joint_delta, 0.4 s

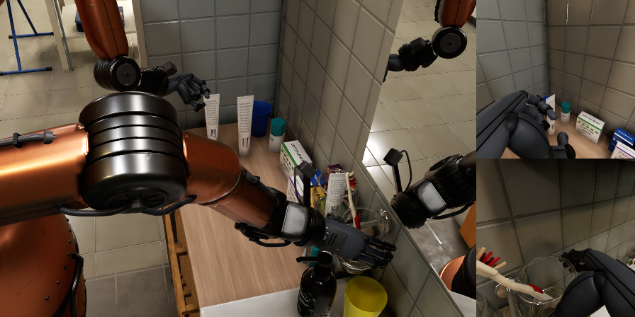R joints 5 67 6 87 26 -41 25, 695 -117 250, 64 47 -61, 58 -81 -1, 81, tips 13 -19 99, 18 98 100, 4 97 101, -11 98 98. L joints 16 38 -1 134 14 -59 40, 498 269 300, 68 -31 -66, -42 -91 0, 12, tips 14 -22 90, 15 -57 92, 5 -36 63, -8 -34 55. Torso joints 368. Camera 355 -568 860, 19 74 -65, 97 -24 1

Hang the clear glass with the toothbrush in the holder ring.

R526411506624467473527500t500499500i500500500m500500500r500500500 L500500500500500500500499t500500500i500500500m500500499r500500500
